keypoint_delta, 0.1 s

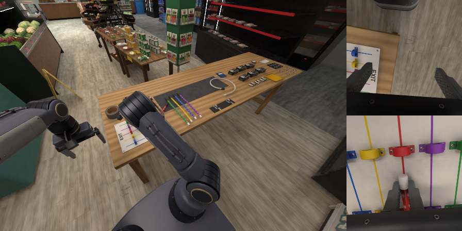R -238 655 488, 0 100 0, -51 1 86, 13. L -366 465 237, 0 100 0, -81 0 -59, 110. Camera 1478, 0 74 68, 100 0 0

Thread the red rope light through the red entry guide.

R480500489492500512505499490 L500500500
